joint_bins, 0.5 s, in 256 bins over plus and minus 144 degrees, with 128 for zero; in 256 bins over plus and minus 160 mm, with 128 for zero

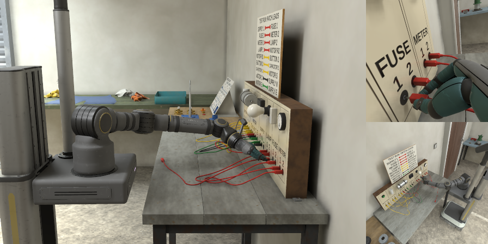R joints -65 100 -87 56 33 54 149, 655 176 79, 84 -7 -54, -8 -100 1, 0, tips 13 31 104, 13 49 105, 4 34 54. Torso joints 559. Base. Camera 329 -1148 499, 2 98 -21, 100 -2 0

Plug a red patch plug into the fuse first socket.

133 128 127 119 127 131 130 0 128 128 128 128 128 128 128 128 128 128 128 128 128
